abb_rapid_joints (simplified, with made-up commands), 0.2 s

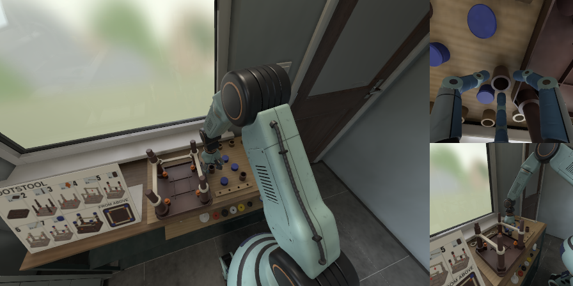R joints -9 38 109 -2 29 -60, 463 78 57, -1 0 -100, 33 95 0, 48, tips 0 -32 146, 28 16 146, -28 16 146. Torso joints 313. Base. Camera 44 187 743, 63 -19 -75, -29 -96 0
MoveAbsJ [-9.4,37.6,108.5,-1.5,29.3,-60.3], v10, fine, tool0;
g_MoveTo 48.2;
Set_thumb [0.0,-32.3,146.0];
Set_index [27.6,16.3,146.3];
Set_middle [-27.6,16.1,146.4];
Set_torso [312.8];
Set_base [0.0,0.0,0.0];

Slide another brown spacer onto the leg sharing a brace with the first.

MoveAbsJ [-9.4,38.3,108.7,-1.5,28.4,-60.2], v40, fine, tool0;
g_MoveTo 40.7;
Set_thumb [0.0,-29.4,146.0];
Set_index [23.5,14.3,146.3];
Set_middle [-23.5,14.1,146.4];
Set_base [-0.2,0.1,0.0];
